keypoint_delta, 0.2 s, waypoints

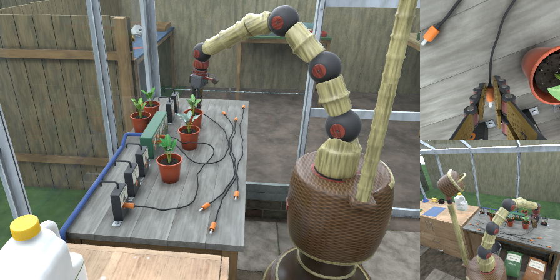R -62 637 1589, -10 99 5, -42 1 -91, 13. Base. Camera 691, 0 45 89, 100 0 0

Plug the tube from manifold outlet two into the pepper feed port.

R480500498494500484510500505 B500500500
